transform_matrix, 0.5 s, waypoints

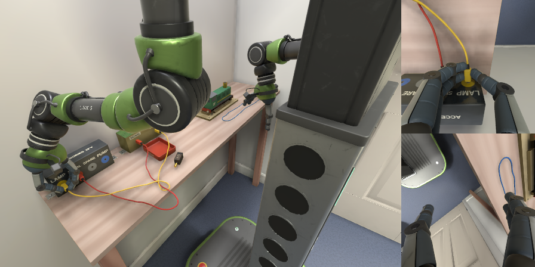R 176 -243 84, 28 -17 -94, 89 -32 32, 126, tips 0 -75 146, 12 74 147, -12 74 147. L 383 425 45, 2 0 -100, -4 100 0, 6, tips 0 12 145, 12 -11 146, -12 -12 147. Base. Camera -182 396 464, 62 -56 -55, -69 -72 -5
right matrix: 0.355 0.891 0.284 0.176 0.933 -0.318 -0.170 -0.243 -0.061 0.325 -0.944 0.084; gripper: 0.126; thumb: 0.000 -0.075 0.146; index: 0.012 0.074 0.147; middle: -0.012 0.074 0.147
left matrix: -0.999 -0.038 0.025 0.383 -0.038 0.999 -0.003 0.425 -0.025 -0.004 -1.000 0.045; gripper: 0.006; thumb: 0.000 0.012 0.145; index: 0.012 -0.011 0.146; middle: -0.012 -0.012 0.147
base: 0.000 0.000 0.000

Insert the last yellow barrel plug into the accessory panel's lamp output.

right matrix: 0.355 0.891 0.283 0.176 0.933 -0.318 -0.170 -0.243 -0.062 0.324 -0.944 0.084
left matrix: -0.999 -0.037 0.031 0.394 -0.037 0.999 -0.002 0.428 -0.031 -0.003 -1.000 0.046; gripper: 0.000; thumb: 0.000 0.000 0.140; index: 0.012 -0.003 0.143; middle: -0.012 -0.001 0.143
base: 0.000 0.000 -0.001
